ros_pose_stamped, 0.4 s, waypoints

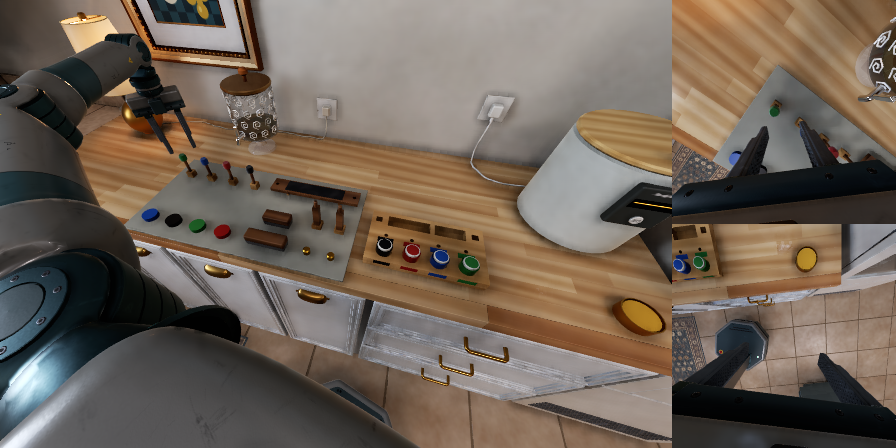R 370 -423 1227, 0 0 -100, 0 -100 0, 128. L 481 827 1057, 0 -2 -100, 86 -50 1, 58. Base. Head 30 50. Camera 120 40 1503, 56 32 -77, 50 -87 0
right_pose: {position: {x: 0.3698, y: -0.4235, z: 1.2268}, orientation: {x: -1.000, y: 0.000, z: 0.001, w: 0.000}}
right_gripper: {position: 0.1280}
left_pose: {position: {x: 0.4809, y: 0.8270, z: 1.0569}, orientation: {x: 0.867, y: 0.498, z: -0.006, w: 0.008}}
left_gripper: {position: 0.0576}
base: {forward: 0.0000, left: 0.0000, turn_left: 0.000}
head: {pan: 0.523, tilt: 0.870}

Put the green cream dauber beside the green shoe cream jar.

right_pose: {position: {x: 0.3697, y: -0.4239, z: 1.2267}, orientation: {x: -1.000, y: 0.000, z: 0.001, w: 0.000}}
left_pose: {position: {x: 0.4807, y: 0.8616, z: 1.0392}, orientation: {x: 0.868, y: 0.497, z: 0.000, w: 0.002}}
base: {forward: -0.0001, left: -0.0004, turn_left: -0.001}
